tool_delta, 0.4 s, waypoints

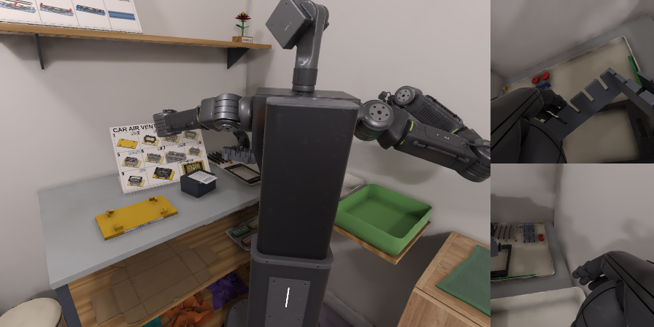R 457 253 962, -52 85 -6, -9 2 100, 81, tips 13 -10 103, 18 89 104, 3 90 105, -11 90 102, -24 88 86. L 4 424 1139, 0 98 -20, -41 -18 -89, 81, tips 13 20 98, 18 -98 99, 3 -99 99, -11 -99 97, -23 -92 83. Base. Camera 578, 1 40 92, 100 -4 0

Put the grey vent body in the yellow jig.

R500500500500500500500t500500500i500500500r500500500l500500500 L461603496482511479500t499477506i499516505m500507502r500505502l500500500 B500500500
